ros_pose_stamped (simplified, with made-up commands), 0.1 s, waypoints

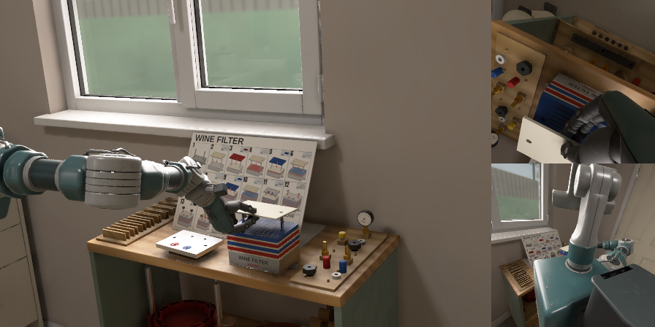R 605 -301 148, 98 10 -19, -18 -9 -98, 0, tips 15 39 124, 24 53 125, 7 52 125, -10 43 56, -22 42 51. Base. Camera -225 -1524 701, 54 80 -27, 82 -57 -7
pose: {position: {x: 0.6051, y: -0.3009, z: 0.1476}, orientation: {x: -0.588, y: 0.498, z: -0.444, w: 0.457}}
gripper: {position: 0.0000}
thumb: {thumb_x: 0.0154, thumb_y: 0.0387, thumb_z: 0.1245}
index: {index_x: 0.0243, index_y: 0.0534, index_z: 0.1252}
middle: {middle_x: 0.0066, middle_y: 0.0523, middle_z: 0.1253}
ring: {ring_x: -0.0103, ring_y: 0.0428, ring_z: 0.0559}
little: {little_x: -0.0221, little_y: 0.0422, little_z: 0.0507}
base: {forward: 0.0000, left: 0.0000, turn_left: 0.000}

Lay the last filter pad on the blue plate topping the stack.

pose: {position: {x: 0.6052, y: -0.3005, z: 0.1393}, orientation: {x: -0.593, y: 0.493, z: -0.449, w: 0.451}}
gripper: {position: 0.0005}
thumb: {thumb_x: 0.0163, thumb_y: 0.0524, thumb_z: 0.1196}
index: {index_x: 0.0228, index_y: 0.0477, index_z: 0.1231}
middle: {middle_x: 0.0057, middle_y: 0.0446, middle_z: 0.1215}
ring: {ring_x: -0.0107, ring_y: 0.0423, ring_z: 0.0558}
little: {little_x: -0.0216, little_y: 0.0417, little_z: 0.0510}
base: {forward: 0.0002, left: 0.0004, turn_left: 0.000}
